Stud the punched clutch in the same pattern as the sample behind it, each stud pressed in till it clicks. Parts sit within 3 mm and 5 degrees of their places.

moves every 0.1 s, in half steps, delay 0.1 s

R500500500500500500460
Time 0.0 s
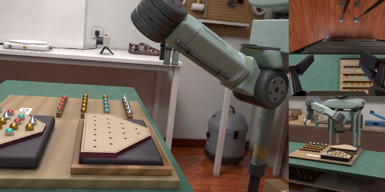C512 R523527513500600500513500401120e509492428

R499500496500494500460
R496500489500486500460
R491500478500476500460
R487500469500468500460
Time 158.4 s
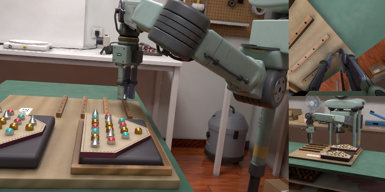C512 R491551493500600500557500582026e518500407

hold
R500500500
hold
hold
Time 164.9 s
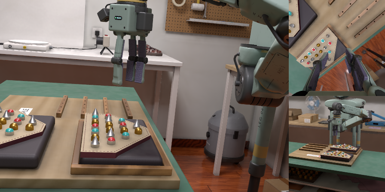C512 R493526426500600500557500582055e567491382

R472500560
R481500543
R487500530e470506507
R491500517e476518498
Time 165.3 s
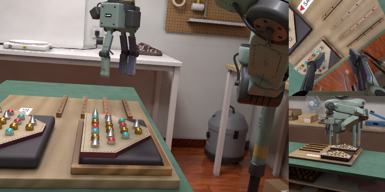C512 R487525439500600500557500582070e557487387

R494500509e480520497
Re490512496
R500500502
hold
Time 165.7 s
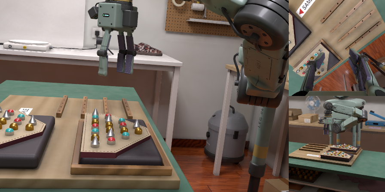C512 R486525442500600500557500582070e553490387

hold
hold
hold
hold
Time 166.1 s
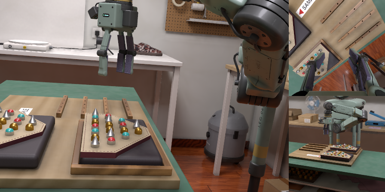C512 R486525442500600500557500582070e553490387

hold
hold
hold
hold
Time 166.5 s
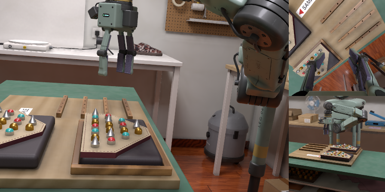C512 R486525442500600500557500582070e553490387

done
